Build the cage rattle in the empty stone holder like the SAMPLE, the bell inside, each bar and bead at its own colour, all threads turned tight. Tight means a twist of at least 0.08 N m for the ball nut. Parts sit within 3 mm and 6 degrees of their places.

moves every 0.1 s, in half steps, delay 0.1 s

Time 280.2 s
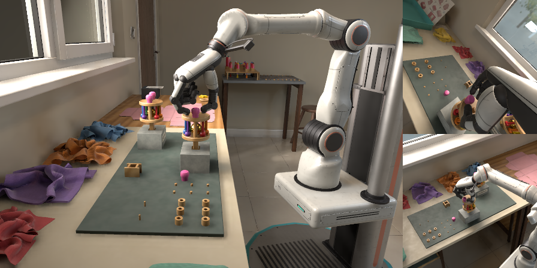C517 R496552475500600502411501455018t524539654i524594657m509562605r486557594l470555584e623493519

R497498499498442501500
R500498500497442499500
R500498500497454499500t500505500i500494499
hold
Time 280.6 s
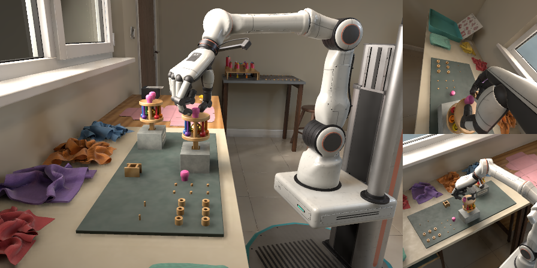C517 R495552475499600502438501422018t524539654i524594657m509562605r486557594l470555584e616493516

Ri501495500
R501500502499502498500t500502500i500495500
R501500502499504498500i500495500
Rt500498500i500499500
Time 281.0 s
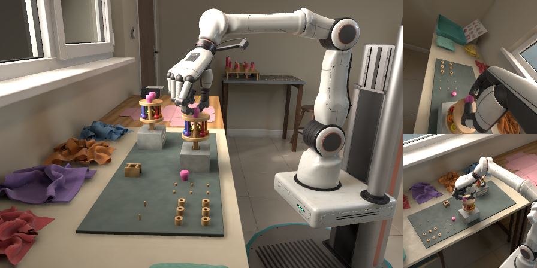C517 R495552475499600501441501419009t524544655i525587657m509562605r486557594l470555584e613493516

R501500502500514500500t500501499i500499499m500500498r500500498l500500499
R501500502500534500500t501504498i501497498m500499495r500500496l500500496
R504498502500550500500r500500496l501500496
R504498502501556502500t501505499i501495499m500500495r500500496l501501496
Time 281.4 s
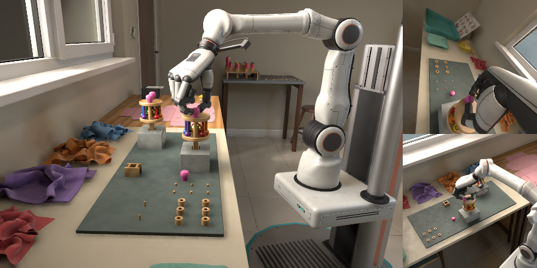C517 R495553475500600501428501431009t524544654i525586656m509561602r486557591l470555582e616493516

R504498502501558502500m500500495r500500496l501501496
R503498501501558502500t501505499m500500496r500500496
R503498501501558502500i500495498m500500496r500501496l500501497
R503500501503558501500m500500496r500501496l500501497
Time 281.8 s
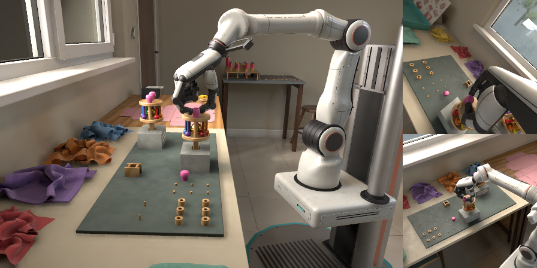C517 R496552475500600500406501467008t524544654i526585657m509561596r486557586l470556577e624493519

R503500501503560501500m500500496r499501496l500501497
R501500502503562501500i501495498m500501497r499501497l500501497
R501498502503566501500
R503498501503572501500m500502498r500502498l500501499
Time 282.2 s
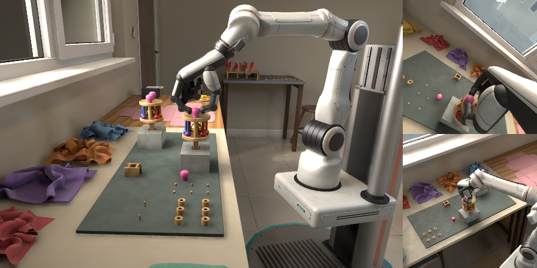C517 R496552475500600500401500512008t524544654i525585656m509562591r486558581l469558573e623494521

R502498499502572499500
R502498499502572499500
R502500499502574499500m500501499r499502499
R502500499503566498500
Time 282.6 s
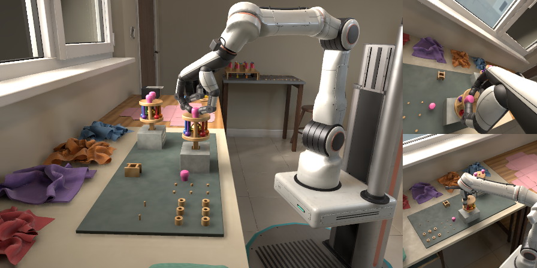C517 R496552475499600500421500562009t524544654i525585657m509563590r486560580l469559573e614493517

R502498499502554496500
R502498499501538497500
R500500500502518499500
hold
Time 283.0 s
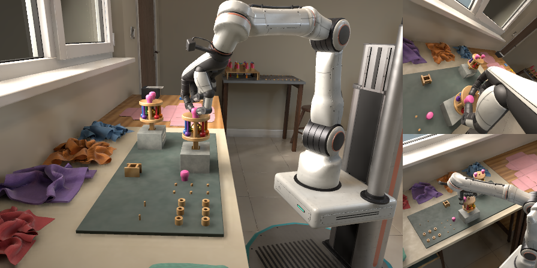C517 R496552475499600500448500585009t524544655i525585657m509564589r485561579l469559572e604493509

R501498502501500497500
hold
hold
Rt501503499i501497499
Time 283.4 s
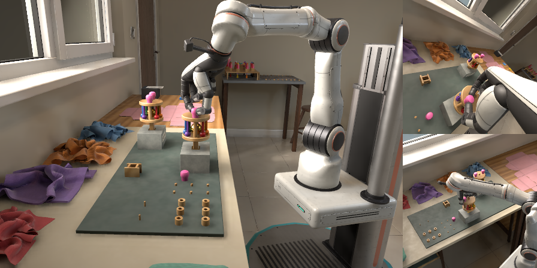C517 R496552475501600501448500585009t524544654i525585657m509564589r485561579l469559572e602494508

R501498502500498500500t500501500i500499500
Rt500499500i500501500
R501498502500490500500t500498500i500501500
R501500502500458500500t500498500i500502500
R499500503500424500500t500497500i499503500
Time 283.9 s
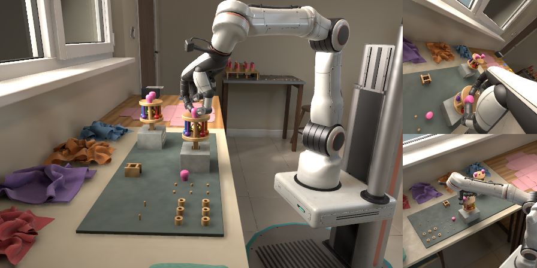C517 R496552475501600501445500584011t524543655i525587657m509564589r485561579l469559572e603493509

R501498504498408501500t500495500i499507500m500499504r500499502l500499502
R499496503497404502500t500496500m500499508r501495505l501496504
R498496501497412502500t500499500m500499508r500499506l501498507
R500496500497426502500i500501499m500500509r500499505l501499504
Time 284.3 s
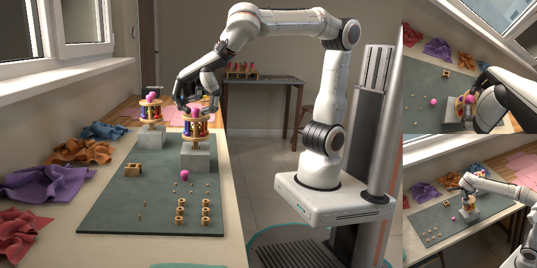C517 R496553475502600502406501535019t524538655i524593657m509563593r486559582l469557575e617493518

R500498500497436502500m500499508l501500502
R499498503495440503500r500500503l501500502
R498498501497442502500m499499503r500500503l500500502
R498496501497444502500r500500503l500500502
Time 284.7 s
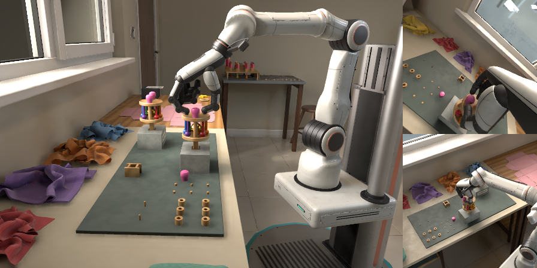C517 R496553475501600502401502485018t524538655i524594656m509562604r486558588l470556579e624494520

R498498501497442502500m500500501r500500503l500500502
R498498501497442502500r500500503l501500502
R497498499497442499500r500500503l501500502
R499498498497440499500r500499502l501500502
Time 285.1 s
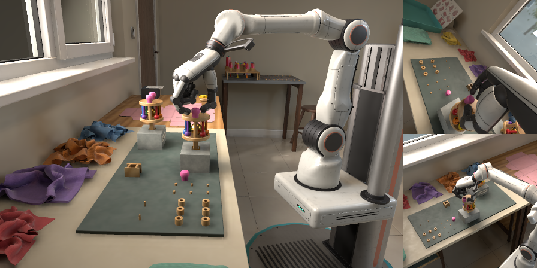C517 R495552475499600502417501445018t524539655i524594656m509561605r486558592l469556582e622493518

R499500498497446499500t500503500i500497500
R500500500499470498500t500505500i500495500
hold
R501498502t500503500i500495500
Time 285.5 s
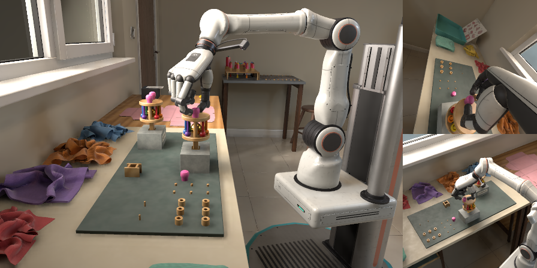C517 R495553474499600502441501419014t524541655i524592656m509562605r486557594l470556584e614493516

R501498502499504498500i500495500
Rt500502500i500495500
R501500502500508500500t500498500i500499500
R501500502500528500500t500501499i500498499m500500499r500500499l500500499
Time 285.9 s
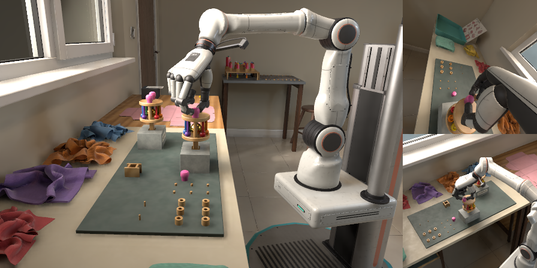C517 R495552474500600501440501420009t524544655i525587657m509562605r486557594l470556584e613493516

R502500503500548500500t501504498i501497498m500500495r500500496l500500496
R504498502501556502500i501496498r500500496l501501496
R503496501501558502500t501506498i501495498m500500495r500500496l501501496
R503496501499556503500m500500496r500500496l501501497
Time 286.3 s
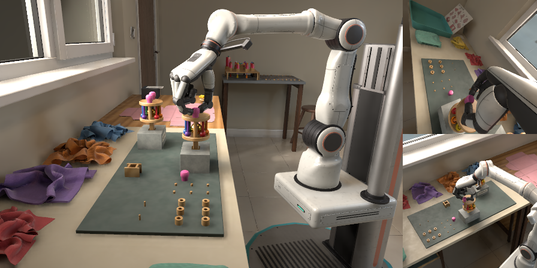C517 R495553475501600501419501441009t524544654i525586656m509562601r486557590l470556581e620493517

R501496502501556502500m500500496r500500496l501501497
R503498501501556502500m500500496r500501496l500501497
R503498501501552502500m500500496r500501496l500501497
R503496501503546501500m500500496r500501496l500501497
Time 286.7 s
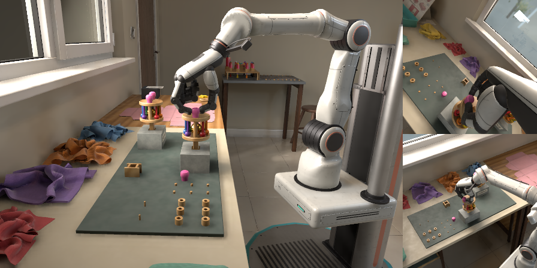C517 R496553475501600500402501480008t524545654i525586656m509562596r486557585l470558577e625494520

R500496500503532501500m500501496r499501496l500501497
R500496500501514502500
Rm500502498r499502498
hold
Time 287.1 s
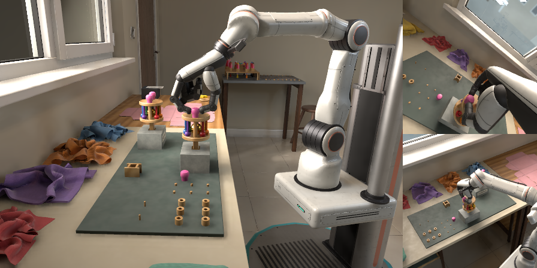C517 R496552475500600500400500503008t523545654i525586656m509563591r486558581l469559573e624494521

hold
Rm500500499r500502499
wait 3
R503496501502530499500
R504496502502558499500
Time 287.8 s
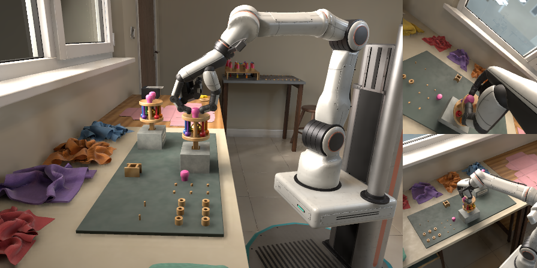C517 R496552475500600501400500505009t523545654i525586656m509564589r486561579l469559573e624494521

R503498501500572500500
R503500501500578500500
R502500499502580499500
R502500499503578498500
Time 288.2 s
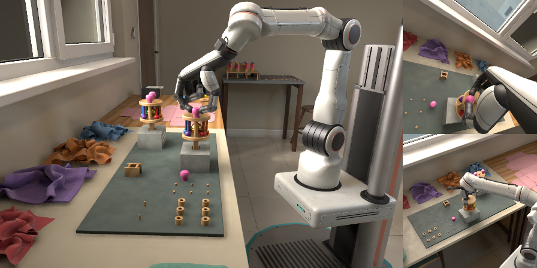C517 R497552475499600500417500556008t523545654i526586656m509564589r486561579l469559573e616493518

R502500499503562498500
R503500501501546497500t502504499i500495498
R502502503501526497500
hold
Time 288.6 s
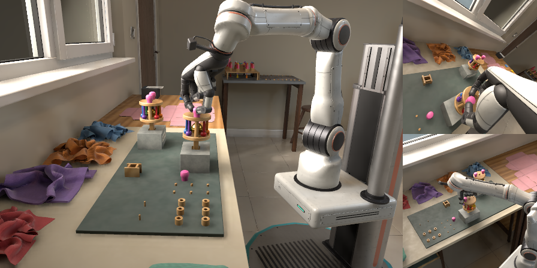C517 R496552475500600500447500585008t524546654i525586656m509564589r486561579l469559573e604493509

R503502501
hold
Rt501503499i500496498
Rt500501500i500499500
Rt500499500i500501500
Rt500498500i500501500
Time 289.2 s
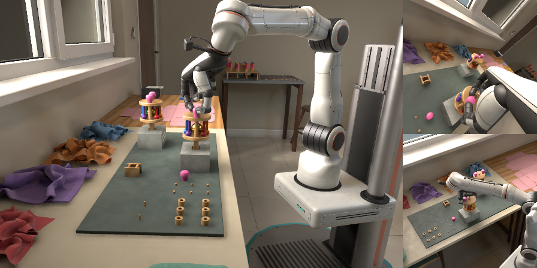C517 R496552474500600501448500586008t524545654i525586656m509564589r486561579l469559573e602494508

Rt500497500i500502500
Rt500497500i500502500
Rt500495500i499507500m500499503r500499502l500499502
Ri499506500m500499508l500498505
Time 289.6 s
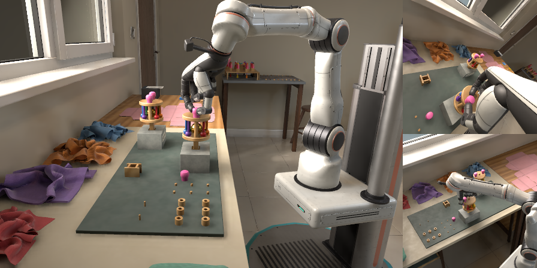C517 R497552474501600501448500586013t524542654i525589656m509564589r486561580l469559573e602494508

Rm500497510r500497508l500498504
Rm500499510r500498505l501498507
R501498502500496500500m500500508r500496506
R499498503500474500500t500500501r500498505l501499506
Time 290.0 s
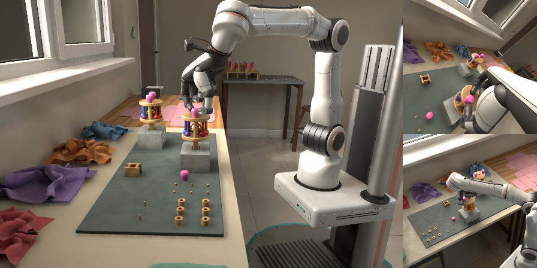C517 R497552474500600501448500585018t524538654i524594656m509561601r486558587l469556580e602494508

R499498503500450500500l501500503
R501498504498440501500m500500501r500500503l501500502
R501498504498438501500r500501502
R501498502498438501500r500501502
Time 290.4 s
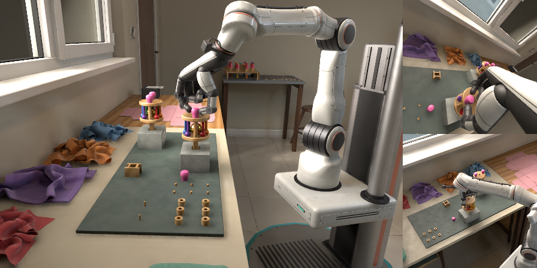C517 R496552475501600501422500562018t524538655i524595656m509562605r486556592l470556584e610493514

R500496500499442503500
R498496501498464504500
hold
R501500502498498501500
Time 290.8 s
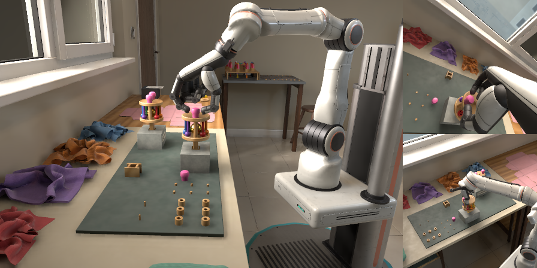C517 R496552475500600501405500533018t524538655i524595656m509562605r486557593l470556584e618493519

hold
R501498502
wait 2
Rt500503500i500497500
Rt500505500i500495500
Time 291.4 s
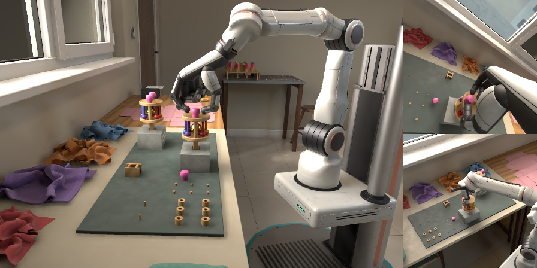C517 R496552475500600501405500533018t524538655i524594656m509562605r486557593l470556584e619493519

Ri501495500
Rt500503500i501495500
Ri501495500
Rt500502500i500495500
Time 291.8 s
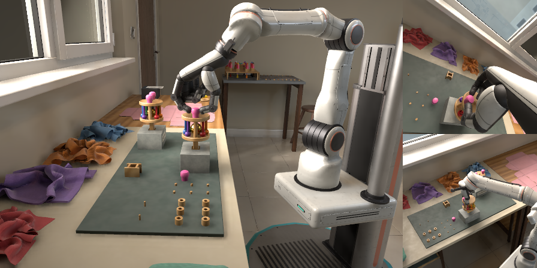C517 R496552475500600501405500533010t524543655i525588657m509562605r486557593l470556584e619493519

Rt500498500i500499500
Rt500502498i500497498m500500499r500501499l500500499
Rt501506497i501494497m500500496r500500496l500500496
Rt501509496i501492496m500500495r500500496l501501496
R501498502500502500500i501493497m500500495r500500496l501501496
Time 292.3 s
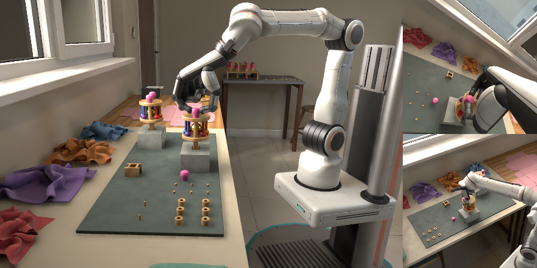C517 R496552475500600501405500533008t524544654i525585656m509562602r486557591l470556582e619493519

R501498502500516500500t501509497i502492497m500500495r500500496l501501496
R503498501498530501500m500500496r500501496
R502498499500536500500m500500496r500501496l500501497
R502500499502536499500m500500496r499501496l500501497
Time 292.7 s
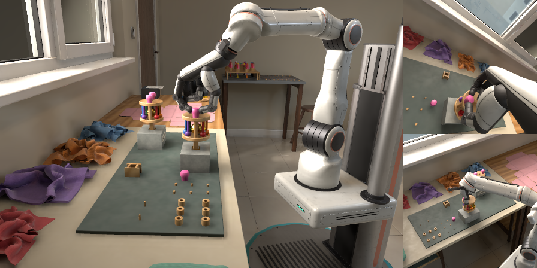C517 R496552475500600500411500546007t523545654i526585656m509562596r486557586l470557577e617493519

R500500500502538499500m500500496r499501496l500501497
R503500501500538500500m500501496l500501497
R503500501500538500500r500502498
R503500501502536499500t504509497m500502498r500502498
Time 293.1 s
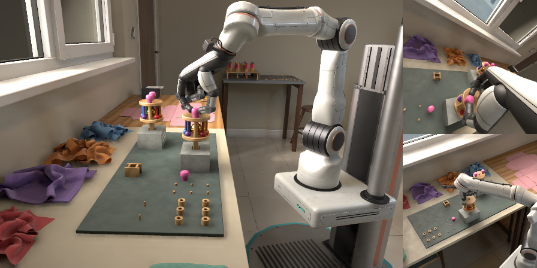C517 R496552475499600500427499569007t522545654i526585656m509562590r486558581l469559573e611493514

R502500499501538497500
R502500499501536497500r499502499l500501499
R501500502502522499500t504507498i500493497
Rt503508497i500492496
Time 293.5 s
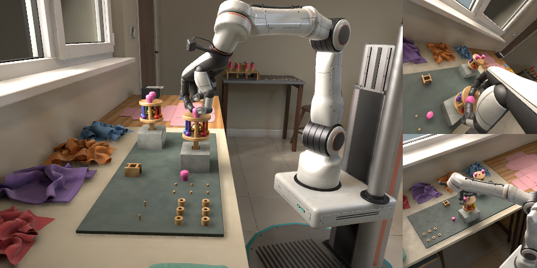C517 R497552474500600501447499585008t523545654i526585656m509564589r486561580l469560572e603493509

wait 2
Rt502504499i501496499
Rt500500501i501500500
Rt500499500i500501500
Rt500498500i499502500
Ri499502500
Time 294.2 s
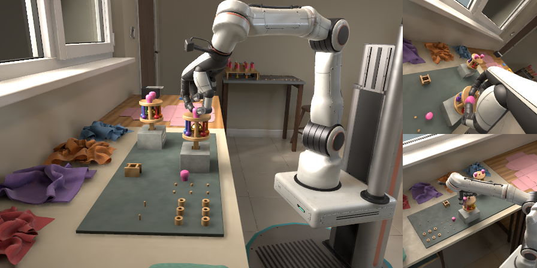C517 R497552474500600501448499585010t523544655i526586657m509564589r485561579l469560572e602494508

Rt500497500i500502500
Rt500494500i499508500m500499506r500497504l501498504
Rt500496500i499506500m500499508r501496505l500499505
Rm500500508r500498508l500498504
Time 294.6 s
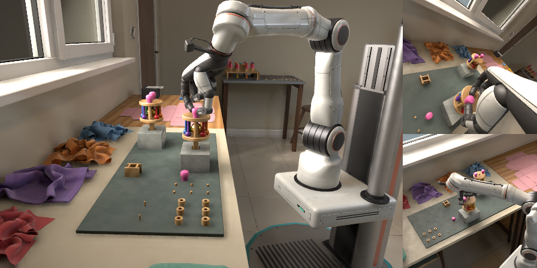C517 R497552475500600501448499585015t523540654i525590657m509563591r485560581l469559573e602494508

Rt501500500m499500508r500499505l502497505
Rm499499507r500500503l502497505
Rm500499505r500500503l501500502
Rr500500503l500500503
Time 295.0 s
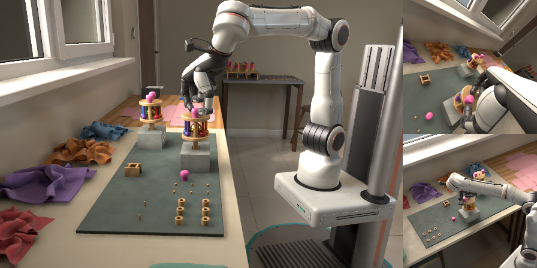C517 R497552475500600501448499585019t524538654i524594657m509562602r486557588l470555580e602494508

Rm500500502r500500503
Rr500500503l500500503
hold
hold
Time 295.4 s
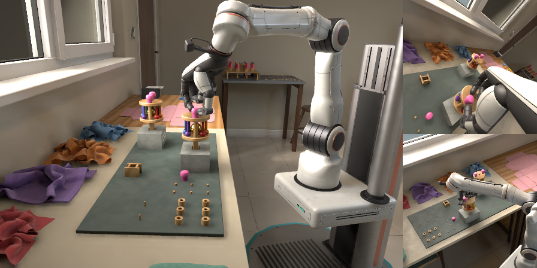C517 R497552475500600501448499585018t524538654i524594657m509562605r486557593l469556584e602494508

R499500503r500500501
hold
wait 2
R501476502
R501456502
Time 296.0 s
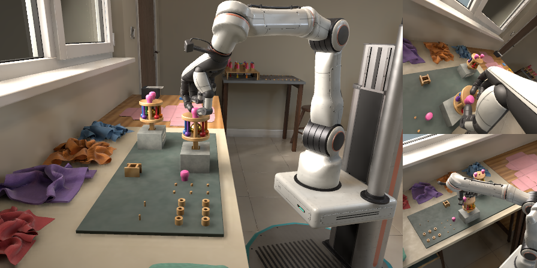C517 R496552475500600501448499585018t524538654i524594657m509562605r486557594l469556584e602494508

R498454494499492498500
R494468487501482497500
R490488478502472496500
R486506468504466495500
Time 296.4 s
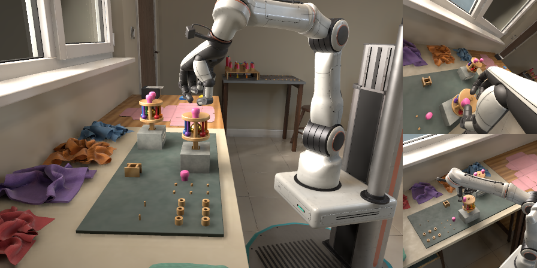C517 R496544473501600502443499582018t524538654i524594657m509562605r486557594l469556584e602494508

R485518467504464495500
R486522468502464496500
R487524470503462498500
R488526472503462498500
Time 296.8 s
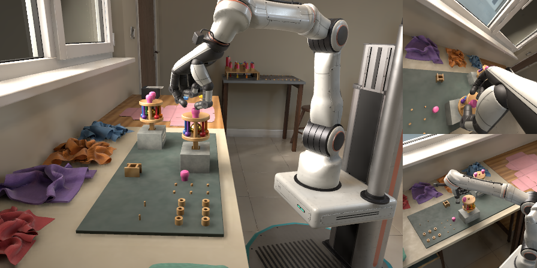C517 R493547466505600506423500564018t524538654i524594657m509562605r486557594l469556584e601494507

R491530475503464498500
R490532478503464498500
R492534481504464499500
R493536483503462501500
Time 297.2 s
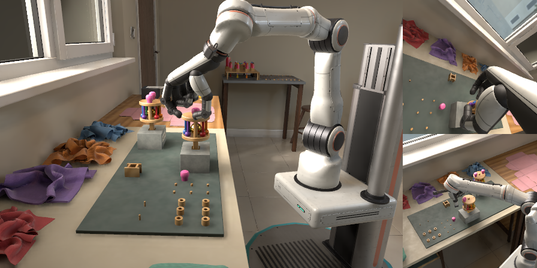C517 R490553461506599512409500541018t524538654i524594657m509562605r486557594l469556584e602494507

R494538484503462501500
R497538488504464499500
R499540491504464499500
R498542494504464502500
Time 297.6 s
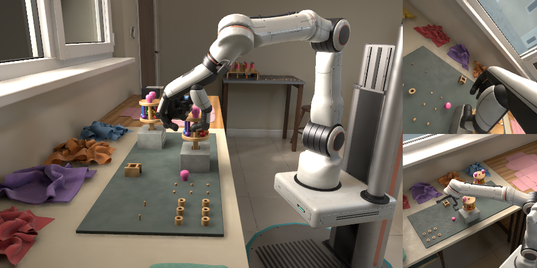C517 R489562457503598517401501514018t524538654i524594657m509562605r486557594l469556584e603493509

R501544497504466502500
R503550498503470501500
R503566501501480502500
R501578502
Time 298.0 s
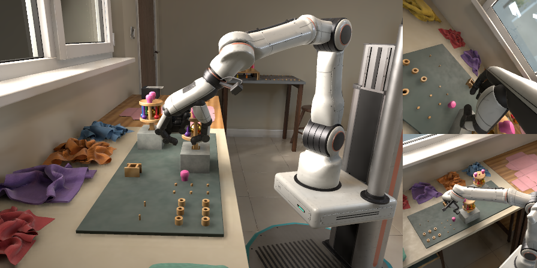C517 R488571456498598522401501489018t524538654i524594657m509562605r486557594l469556584e605493510

R501572502
R501552502
R501524502
R502508503
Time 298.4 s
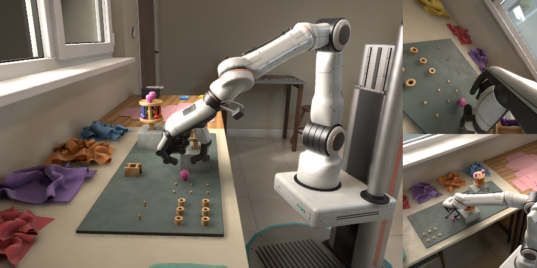C517 R488586456497598522401500486018t524538654i524594657m509562605r486557594l469556584e604493509

hold
hold
R501516502
R501534502
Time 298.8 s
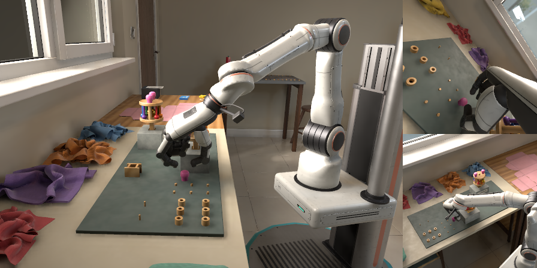C517 R488587456497598521401500486018t524538654i524594657m509562605r486557594l469556584e604493509

R501540502
R501532502
R500516500
R501506502
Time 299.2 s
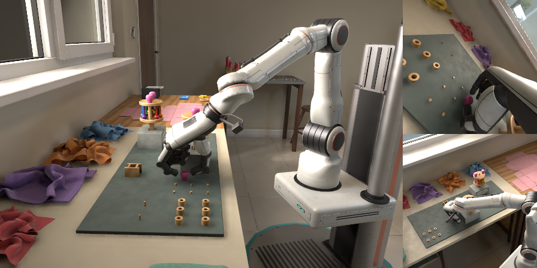C517 R488594456497598521401500486018t524538654i524594657m509562605r486557594l469556584e602494508

hold
Rt500503500i500497500
Rt500505500i501495500
Ri501495500
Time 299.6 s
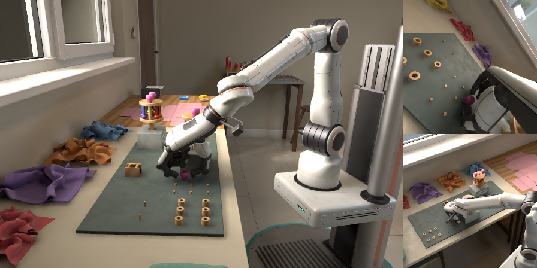C517 R488595456497598521401500486016t524540654i524593657m509562605r486557594l469556584e601494508

Rt500503500i501495500
Ri500495500
Rt500502500i500495500
Rt500498500i500499499
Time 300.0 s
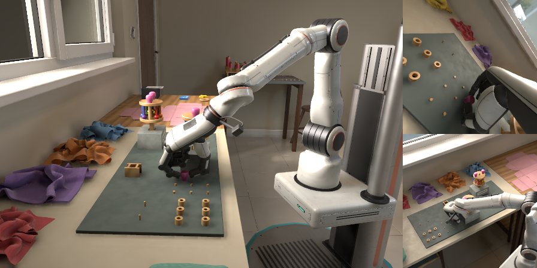C517 R488595456497598521401500486009t524544655i525587657m509562605r486557594l469556584e601494508

Rt500501499i500498498m500500499r500500499
Rt501504498i501496497m500500496r500500496l501500496
Rt501506498i501495498m500500495l501501496
Rm500500495r500500496l501501496
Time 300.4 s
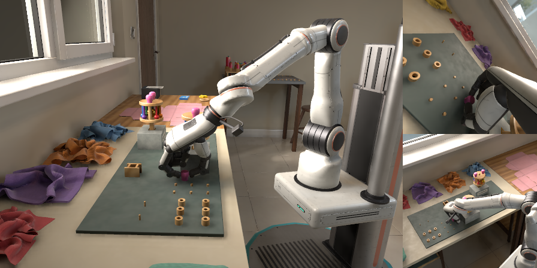C517 R488595456497598521401500486009t525544654i525586656m509562602r486557591l470556582e601494508

Rt500505499i500494499m500500495r500500496l501501497
Ri501494498m500500496r500500496l501501497
Rt500506498m500500496r500501496l500501497
Rm500500496r500501496l500501497
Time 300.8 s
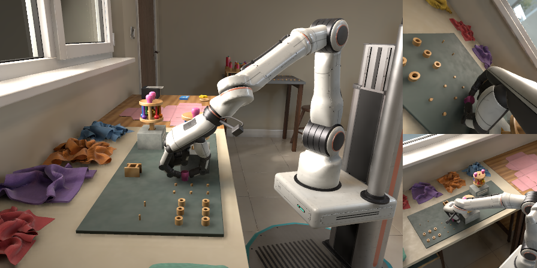C517 R488595456497598521401500486008t524544654i525585657m509562596r486557586l470558577e601494508

R501494502m500500496r500501496l500501497
R501476502m500500496r500501496l500501497
R501456502
R501434502499500498500m500502498r499502498l500501498
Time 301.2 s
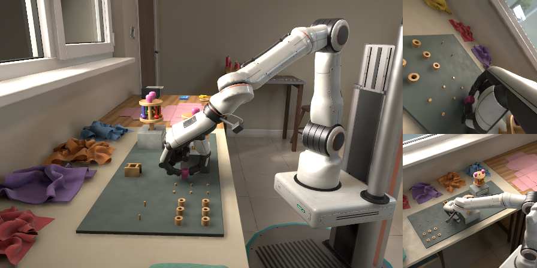C517 R488592456497598521401500486008t524544654i526585657m509562591r486559581l469559573e602494508

R500422500
R501416502
R501414502500498500500
R502412503500490500500
